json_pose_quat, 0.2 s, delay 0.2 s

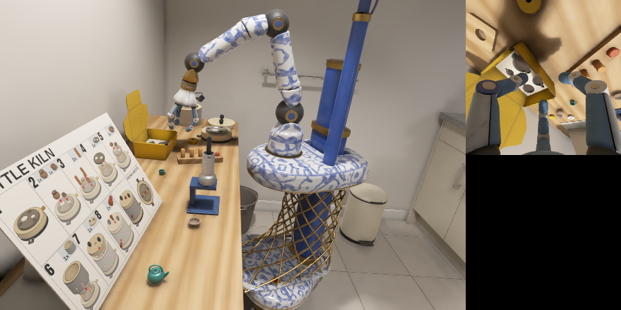R 480 -130 969, 21 -3 -98, 1 100 -3, 58, tips 0 -36 146, 32 18 147, -32 19 147. Base. Camera 759 1017 1368, -38 -83 -40, -92 38 8
{"arm": {"position": [0.480, -0.130, 0.969], "rotation": [0.107, 0.002, 0.994, -0.017], "gripper": 0.058, "thumb": [0.000, -0.036, 0.146], "index": [0.032, 0.018, 0.147], "middle": [-0.032, 0.019, 0.147]}, "base": [0.000, 0.000, 0.000]}

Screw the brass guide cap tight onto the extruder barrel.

{"arm": {"position": [0.414, -0.207, 0.956], "rotation": [0.046, -0.020, 0.999, -0.018], "thumb": [0.000, -0.037, 0.146], "middle": [-0.032, 0.019, 0.146]}}
